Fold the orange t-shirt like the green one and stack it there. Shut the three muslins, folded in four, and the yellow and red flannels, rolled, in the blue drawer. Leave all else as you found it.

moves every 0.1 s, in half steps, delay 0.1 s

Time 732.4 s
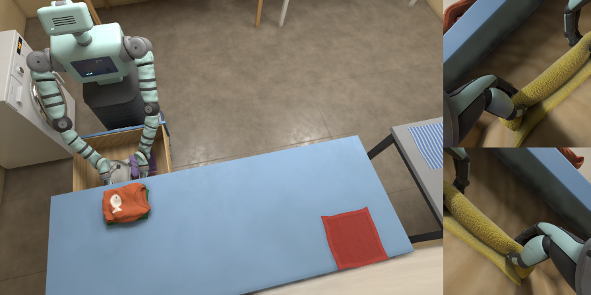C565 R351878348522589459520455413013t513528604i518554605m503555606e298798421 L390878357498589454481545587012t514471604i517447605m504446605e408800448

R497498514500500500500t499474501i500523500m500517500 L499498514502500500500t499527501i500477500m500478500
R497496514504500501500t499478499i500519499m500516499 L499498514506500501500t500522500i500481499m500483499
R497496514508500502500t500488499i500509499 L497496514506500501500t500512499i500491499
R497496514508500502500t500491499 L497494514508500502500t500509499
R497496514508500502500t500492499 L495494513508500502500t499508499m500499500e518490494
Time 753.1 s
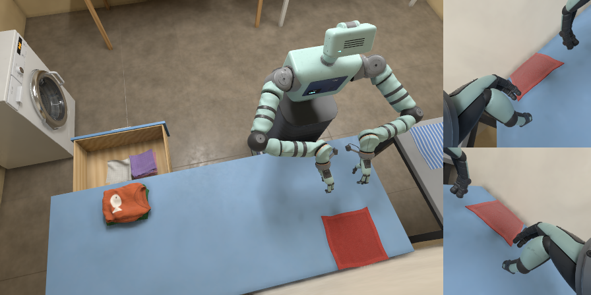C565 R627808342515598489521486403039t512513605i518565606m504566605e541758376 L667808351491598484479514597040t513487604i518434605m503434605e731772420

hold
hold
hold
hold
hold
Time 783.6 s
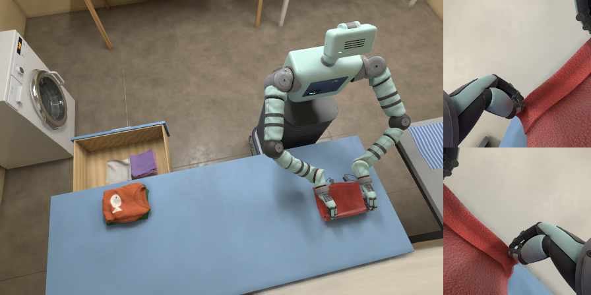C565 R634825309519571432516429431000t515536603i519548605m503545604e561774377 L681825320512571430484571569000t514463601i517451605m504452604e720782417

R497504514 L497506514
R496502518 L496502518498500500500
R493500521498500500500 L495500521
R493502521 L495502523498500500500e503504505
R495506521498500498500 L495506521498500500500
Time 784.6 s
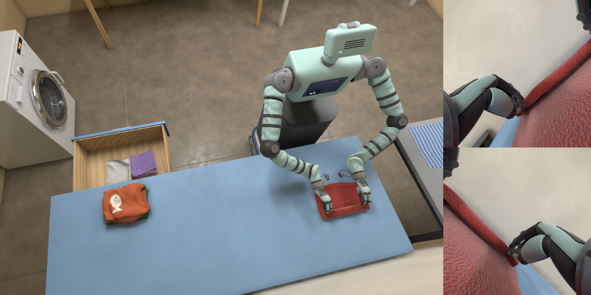C565 R632831318520569430515428432000t515536603i519548605m503545604e558779379 L679831328512570429485572568000t514463601i517451605m504452604e721787421

R498504508 L498506508
R499502506
hold
hold
hold
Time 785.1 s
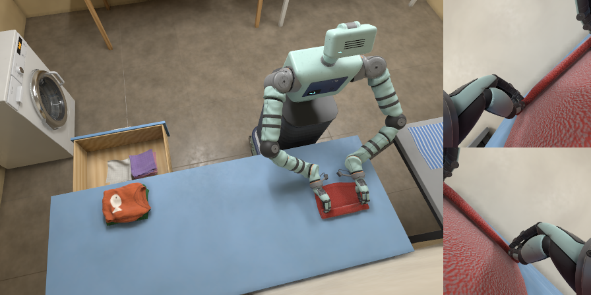C565 R632832319520569430515428432000t515536603i519548605m503545604e558780380 L679832329512570429485572568000t514463601i517451605m504452604e721787421

R500492498t499509496i498491497m501499500 L500492500t500494498i500508497m500501499
R501488496t498495500i499504499m500510501 L499488496t499508502i501496500m500491501
R501488496t498478502i499517501m500517502 L499488496t499523503i501484501m500482501
R500490498t499488502i500507500m500506501 L500492498498500500500t499511503i501494501m500494502
R500492498t499491501i500504500m500503500 L502492498t500508501m500499500
Rm500499500 L500494498i500503500m500504500
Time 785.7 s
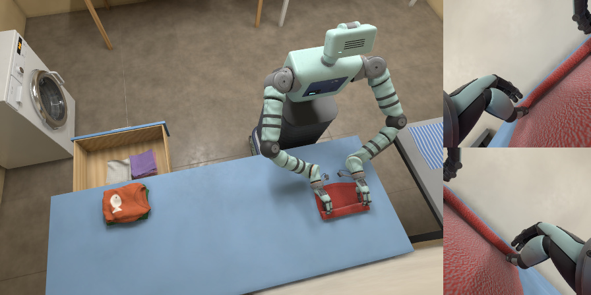C565 R633831318520569431515428432022t513523605i518558606m503556605e558779379 L679831328513569429485572567024t513477604i518441606m504441606e721787421

R500494500
hold
hold
hold
R496498501502500502500t500499500 L503494503
R492498500 L508494502502500500500
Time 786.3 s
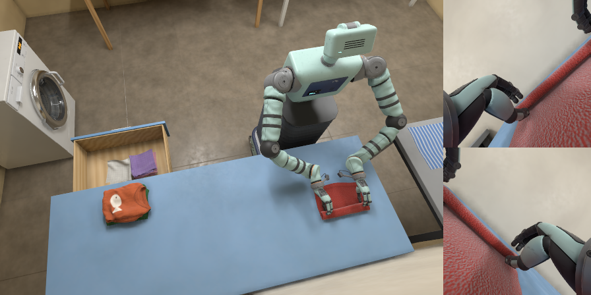C565 R633830317519569431515428432021t512523604i518556605m503556605e558779379 L679830328513569429485572567021t513477604i518443606m504444605e721787421

R488496497 L514494503
R484496497 L516496503e508488500
R482498496 L516498503
R480498496 L520496504
R479496495 L521498507
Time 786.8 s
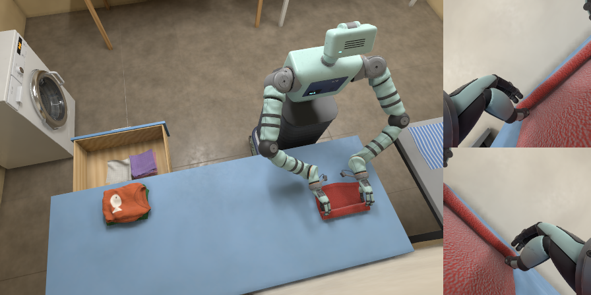C565 R629830316519570431516429432022t512522604i518556605m503556605e555778379 L683830328512570429485572568021t513477604i518443606m504444605e724784422

R476496497 L521496507
R478496497e490492498 L521496507
R478496497e493490496 L521496507
R478496497 L519498506
R482494500502500500500t500499500i500501500m500501500 L517494508502500500500t500502501i500499500m500499500
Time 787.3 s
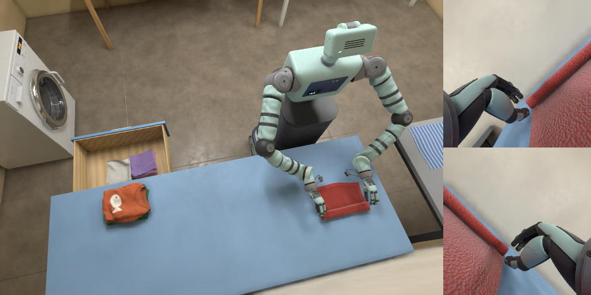C565 R623830315519570431516429432022t512522604i518556605m503556605e551775379 L689830329512570429485572568021t513477604i518443606m504444605e728783424

R480476508512502503500 L513476515512500503500
R482456517521502505500i500502500m500501500 L509456524521500505500t500502500e536450504
R491448523528500504500m500501500 L498448526527502508500m500499500e531440497
R503450525530498504500 L489452522529502508500i500499500e522444493
R509462526530498504500 L484462519529502508500
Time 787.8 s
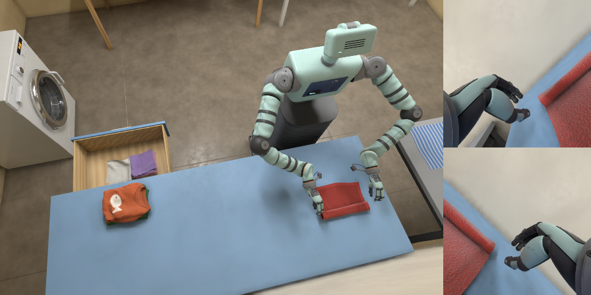C565 R619822318516581444517442421024t512521604i518558605m503557605e543763377 L691822335508581442482559579024t513479604i518443606m504442605e736771425

R511474527532498505500e505452489 L479474520529500508500
R514482532532498505500e510456490 L473482523531500509500
R516488538532500505500t500499500m500501500e514464491 L467488528531502509500m500499500
R518492541529500506500e518470492 L465492531531502509500
R521494544529500506500 L463494531531500509500t500501500
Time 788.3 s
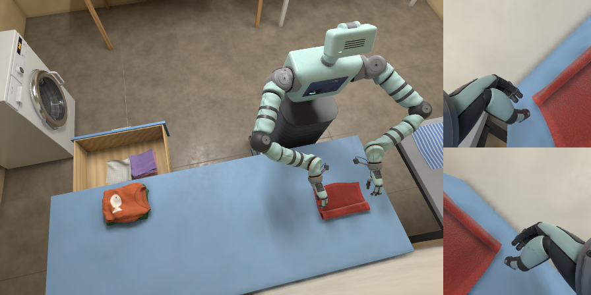C565 R623818328513595470520468408025t512521604i518558605m503558605e545752375 L684818341501594467479533592025t513479604i518442606m504442605e736762421

R519500543532500505500 L465500531529500508500
R518510541532500505500i500501500 L467510530529500506500i500499500
R515524536529500506500t501499500 L472524527529500506500
R510534531525500506500 L476536524527500506500
R506524520516500503500 L487524514516500503500
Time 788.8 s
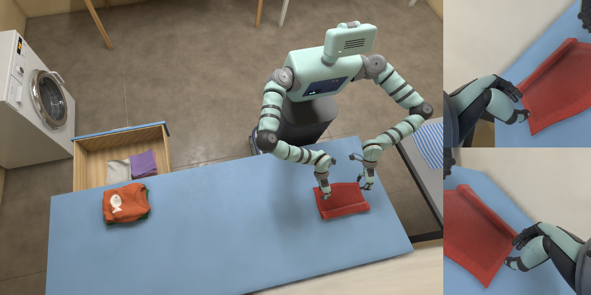C565 R627822339508600497521496402026t513520604i518559605m503559605e551750373 L675822350494600494478505597026t513480604i518441606m504441605e732761417

hold
hold
hold
R503500505 L502500500
R505506507 L506506499
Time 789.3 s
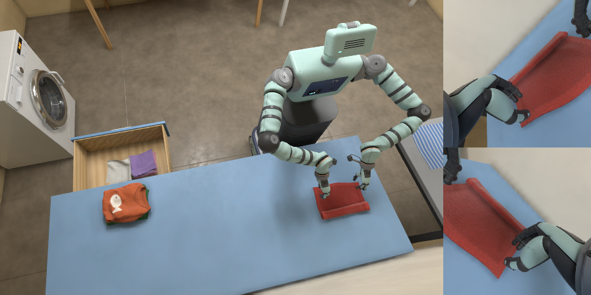C565 R628824341506600502521501402027t513519604i518559605m503559605e552751373 L674824351493600498478500598027t513480604i518441606m504441605e731761417

R508512510498498500500 L511512498
R510516510 L513516497
R508520510498500500500e513514499 L511518498498500500500
R504520509e513514499 L506520501
R501520506498500500500e508518500 L504522501498500500500
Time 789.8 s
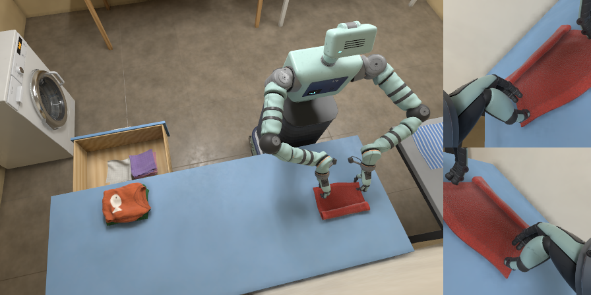C565 R630829343507600501522499403027t513519604i518559605m503559605e554755373 L677829350493600498478501598027t513480604i518441606m504441605e732764418

R500520502 L500522502498500500500
R500518502498500500500 L498516502e495508497
R500512502t500503500i500498500m500498500 L500510502498500500500t500498501i500503500m500502500e495504497
R500504500t500505499m500498499 L500504500t500496500i500505499
R500502498t501511498i499493499m500496499 L500502498t501489498i499509498m500504499
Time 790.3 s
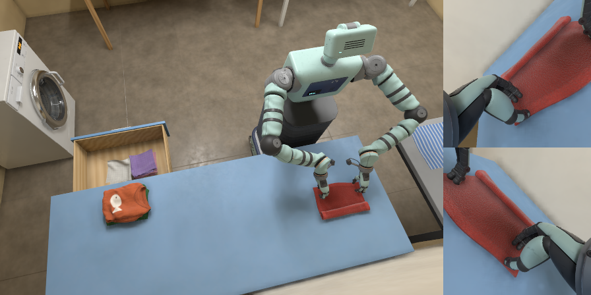C565 R630834343507600499522498403026t513520604i518558605m503558605e555758373 L677834350493600496478502598025t513480605i518442606m504442605e731767418

Rt501517495i499489497m500494498 L501502496t501482494i499513496m500507498
R499500496t501515496 L501502496t501483495
R499500496t501511497i500492498m501495499 L500500498i500507498m500505499
R500498498m500496500 L500496498i500505499
R500498498498500500500t500506498i500495499 L500496498t500493498m500502500
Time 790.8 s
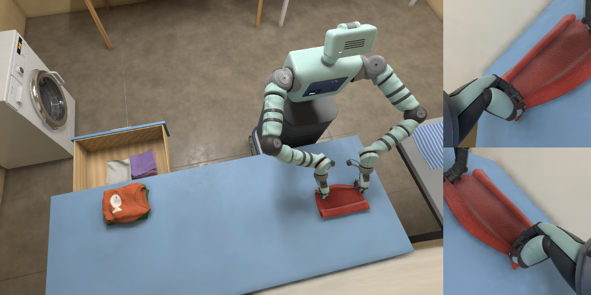C565 R631834342507600500522498403003t514535601i517549603m504551603e556758373 L677834349493600496478502598003t514466601i517452603m504449603e731767418

R500498498t500507498i500494498m500497500 L500498498498500500500i500506498m500503500
R501498496498500500500t500508497 L500498498t500492497i500507498m500503500
Ri500493498m500497500 L500498498t500491497i500508498m500503500
Rt500508497m500497500 L498498498m500503500
R498498500t500509497 Li499508497m500503499
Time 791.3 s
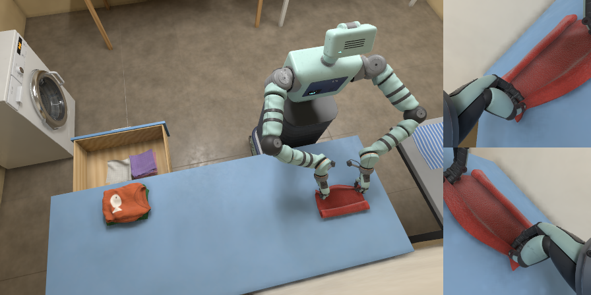C565 R631834341507600498522497403001t514535602i518549604m503549604e556758373 L677834348494600496478503598001t514466602i518453604m504452604e730767417

Ri499492498m500497499 Lt501489496i499508497m500503499
Rm500497499 L500498502i499509497m500503499
Rt500510496i499491497m500496499
hold
Rt501511496 Lm500504499
Lt501488495
Rm501496499 Li499509496
Ri500491497
Rt501512496 Li500510496
hold
R500498502i499490496m500495498 L500498500
R500490498t500512495 L500492498
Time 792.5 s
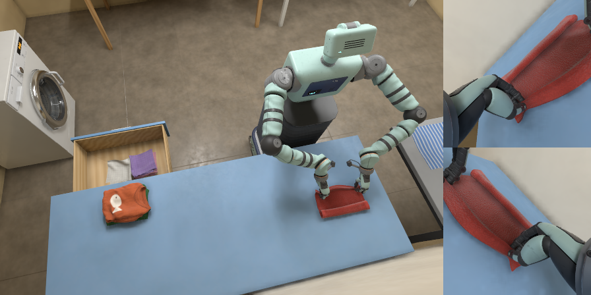C565 R631834341507600498522497403001t514535603i518548605m504548605e556758373 L677834347494600496478503598000t514466603i518454604m503454604e730767417

R501480494504500499500 L501482494502500500500
R503466488506500499500 L502470490504500501500t500487495
R503456484506500501500 L501462486506500501500
R505454479506500501500 L502462482506500501500
R504456474508500502500 L503464478506500501500
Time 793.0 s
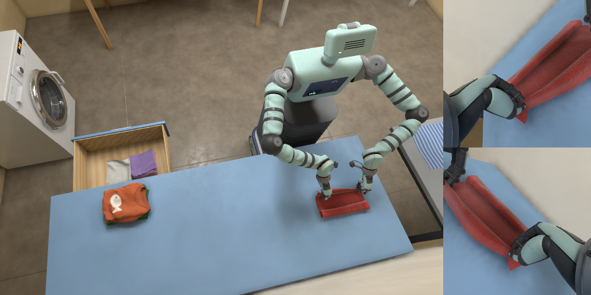C565 R632827337507600502522501403001t514535603i517548605m504547605e556752372 L678828344493600499478499598000t514466603i518454605m503455603e730762416

R504460470508500502500 L504468474508500502500
R505464466506500501500e517476498 L504472472508500502500
R504468462506500501500e521480496 L503472468506500501500
R505470460504500501500 L503474466504500501500
R505476458504500501500 L503480466504500501500
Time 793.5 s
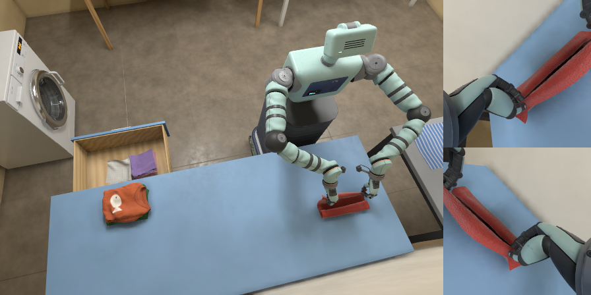C565 R633818328505599509522508403001t514535603i517548605m504547605e560746371 L679820336491599506478493597000t514466603i519454605m503455603e726757411

R507480457504500501500 L506482464504498501500
R507488457 L506488464
R505494456 L506494464
R505502456 L503500466
R505510456 L503506468
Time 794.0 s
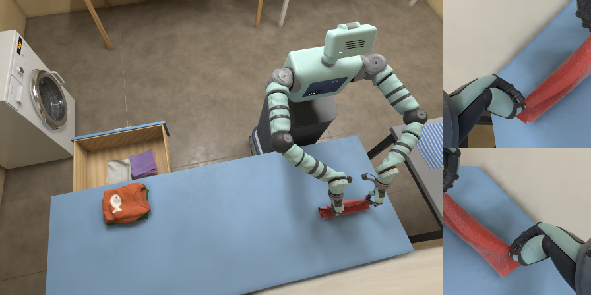C565 R635815315505599512522511403001t514535603i517548605m504547605e567748371 L681818326491599508478490597000t514466603i519454605m503455603e719757407

R505514458 L505512468497500497500
R505520460496502499500 L504514470
R503528466494502499500 L502518474496500499500
R504532472492500498500 L501524478494500499500
R502536480492500498500 L501528484492500498500
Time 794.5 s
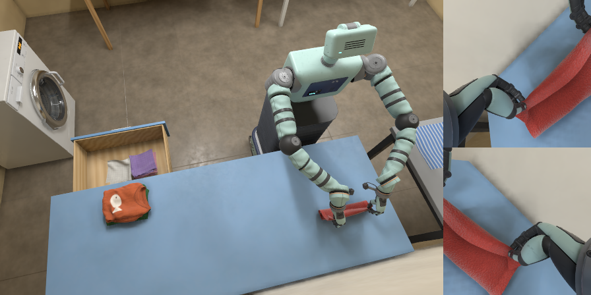C565 R637821303505599510522508403001t514535603i517548605m504547605e578757373 L682823317491599506478492597000t514466603i519454605m503455603e710762403

R501538488492500500500 L503530488492500498500
R499534494494500501500 L502524492494500499500
R500524498496500499500 L498516498
R500510502 L500508502498500500500
hold
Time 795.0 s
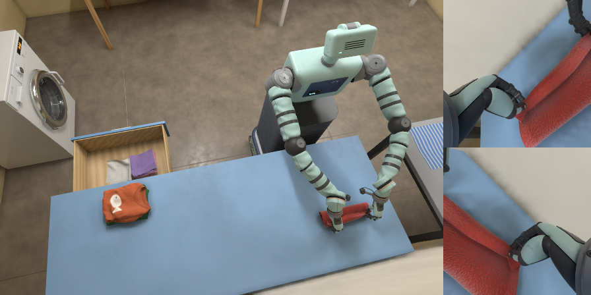C565 R637831300506600505522504403001t514535603i517548605m504547605e584763375 L682830313493600502478496597000t514466603i519454605m503455603e706766403

hold
hold
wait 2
R496494507 L499496506
hold
hold
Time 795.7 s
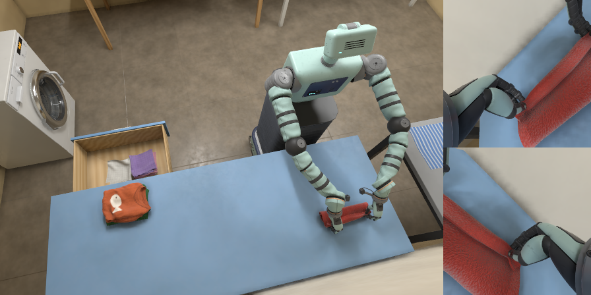C565 R637831300506600505522504402001t514535603i517548605m504547605e583763375 L682830314493600502478497597000t514466603i519454605m503455603e707766403

R499496506
hold
R499496504 Lt500488495
R498494500t500504498i501497498m500501499 L500496500t500496499i499503499m500496501
R499492496t499488502i501510501m500512501 L500494498t499511501i499489501m500485502
R501494496498500500500t499477502i501518501m500516501 L500494498498502500500t498522502i499480501m500481502
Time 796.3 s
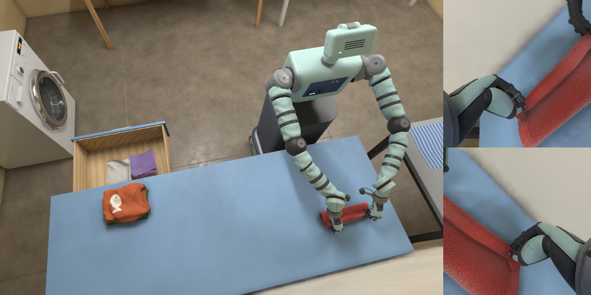C565 R637830299506600505522504402004t514534603i517550605m504550605e585764375 L682830313493600502478497597003t514467603i518452605m503450604e706766403

R500494500494500499500t499475502i500520501m500515501 L500494498496502499500t499524501i500479500m500485501
R498494502494500499500t499483500i500512500m500512500 L500494498496500499500t499516501i500486500m500489500
R498494500496500499500t500493499 L500494498496498499500
R500492500496500499500 L500494498494500499500i500499500
R500490502494500499500 L500492500494500499500
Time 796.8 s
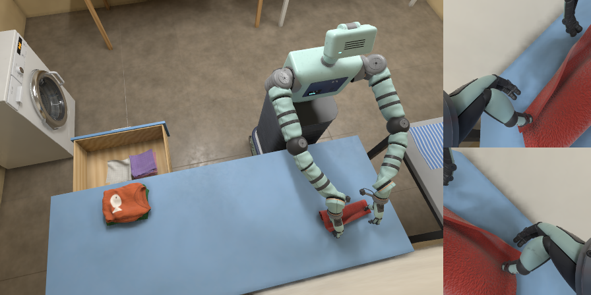C565 R638830297507600501522500402044t513511604i518568606m504568605e585764376 L683830311493600498478501598045t512489605i518432606m503433605e706766403

R500488502494500499500 L500488500496500499500e497492497
R500484502496500499500 L500484500496500499500e498490498
R497478503496500499500 L500478502494500499500e504492501
R496474509494500499500 L499474506
R493466531494500499500e452462485 L497466516496500499500
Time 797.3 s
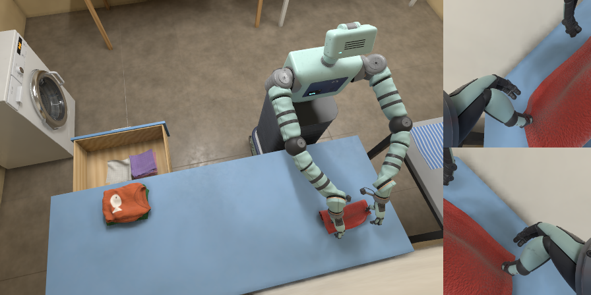C565 R638826297508600496522495403045t513511604i518568606m504568605e581761374 L683826310494600494478505597045t512490605i518432605m503432605e708763403

R487460550496500499500e436450484 L494462525496500499500
R485464552e447460490 L494464529
R489472541e468474495 L493472531
R494482529 L496482528500500500500
R496490520 L498490520
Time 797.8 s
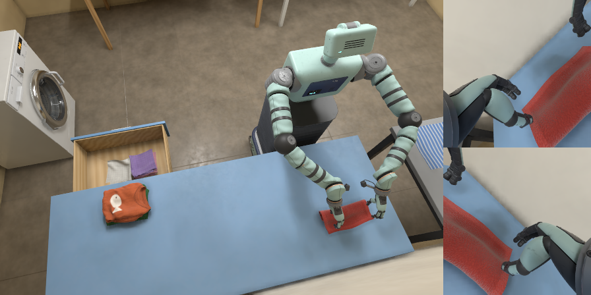C565 R635818307508599494522493403045t513511604i518568606m504568605e568750371 L681818317495600492478507597045t512490605i518432605m503432605e717759406

R497494512 L497496512
hold
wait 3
L500496502
R500498500
hold
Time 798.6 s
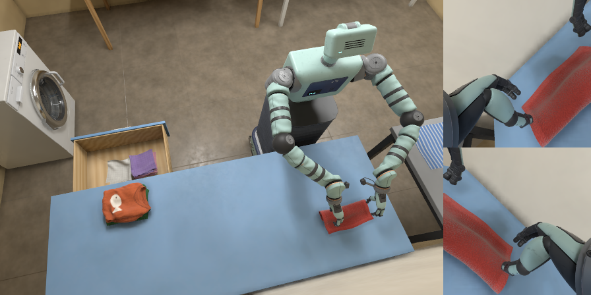C565 R635818308508600495522493403045t513511604i518568606m504568605e567750371 L681818318495600492478507597045t512490605i518432605m503432605e718759407

hold
hold
R501500506500500498500t500495501i500505500m500505500 L496500507500500502500t500505500i500495500m500495500
R502504511t500489501i500511500m500511500 L492504510t500511500i500489500m500489500
R501506513502500498500t500487501i500513500m500513500 L489506512502500502500t500513500i500487500m500486500
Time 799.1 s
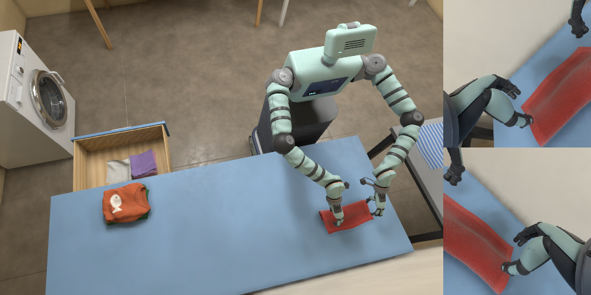C565 R636819309509599495522493403053t513506605i518572606m504573606e567750371 L680819319494599492478507597053t512493605i518428606m503428605e718759407

R501510513505500497500t500491500 L489510514503500503500
R501514513505500497500 L489514514503500505500
R501516513505500497500 L489516514503500505500
R502518511 L489516514503500505500i500499500
R502518511502498498500 L491518512
